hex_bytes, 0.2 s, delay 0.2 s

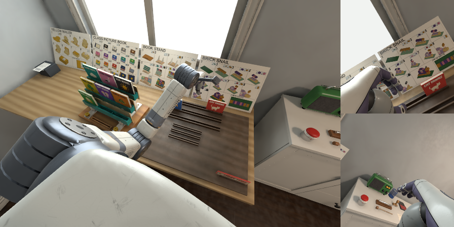R 594 373 47, 32 85 42, 50 -53 68, 96, tips 15 -12 123, 21 106 124, 4 106 125, -13 107 122, -28 104 102. L 150 480 523, 22 97 11, -33 18 -93, 25, tips 14 -27 124, 24 -67 125, 6 -67 125, -10 -40 66, -21 -39 60. Base. Head 37 52. Camera 753, 0 79 61, 100 0 0

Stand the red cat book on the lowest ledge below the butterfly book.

80080080080080080000080080080080080080080080080080080080080080080095D6BF9808148117FCBDA800800800800800800800800800800800800800800800800800800800800
